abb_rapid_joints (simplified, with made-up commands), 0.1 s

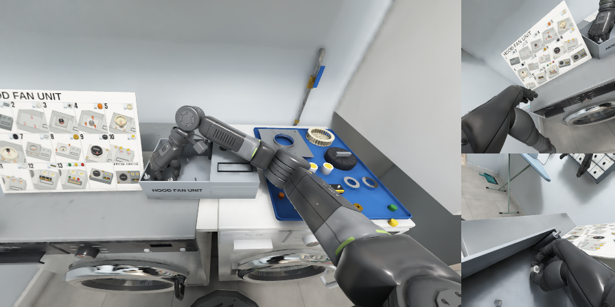R joints 79 15 -60 77 93 -83 -46, 508 33 25, 0 0 -100, -21 98 0, 7, tips 16 35 125, 24 57 126, 6 57 125, -10 42 57, -22 41 52. L joints 123 100 -73 124 97 -92 20, 332 422 204, 0 0 -100, -100 9 0, 96, tips 15 12 123, 21 -106 124, 4 -106 125, -13 -107 122, -28 -104 102. Torso joints 203. Base. Head -20 35. Camera 143 -28 444, 69 -28 -67, -34 -94 5
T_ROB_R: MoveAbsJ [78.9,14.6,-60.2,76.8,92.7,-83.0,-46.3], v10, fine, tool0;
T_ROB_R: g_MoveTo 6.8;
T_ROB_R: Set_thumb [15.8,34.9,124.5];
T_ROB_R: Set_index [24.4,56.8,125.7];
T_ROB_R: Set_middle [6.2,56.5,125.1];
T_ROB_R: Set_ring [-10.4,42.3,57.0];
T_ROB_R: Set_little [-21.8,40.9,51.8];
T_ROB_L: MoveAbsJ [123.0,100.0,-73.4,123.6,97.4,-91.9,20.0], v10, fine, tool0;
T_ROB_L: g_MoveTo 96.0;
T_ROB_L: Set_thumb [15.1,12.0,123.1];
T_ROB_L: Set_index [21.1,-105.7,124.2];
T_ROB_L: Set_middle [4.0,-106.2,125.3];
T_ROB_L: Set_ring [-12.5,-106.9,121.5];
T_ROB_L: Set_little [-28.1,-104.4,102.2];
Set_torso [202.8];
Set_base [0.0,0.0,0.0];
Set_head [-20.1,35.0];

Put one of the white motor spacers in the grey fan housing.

T_ROB_R: MoveAbsJ [78.6,14.6,-60.3,76.7,92.5,-82.8,-46.6], v40, fine, tool0;
T_ROB_R: g_MoveTo 0.0;
T_ROB_R: Set_thumb [15.8,36.9,124.5];
T_ROB_R: Set_index [24.4,54.8,125.7];
T_ROB_R: Set_middle [6.2,55.5,125.1];
T_ROB_R: Set_ring [-10.6,42.5,56.9];
T_ROB_R: Set_little [-21.3,40.9,52.1];
Set_base [-0.1,-0.1,0.0];
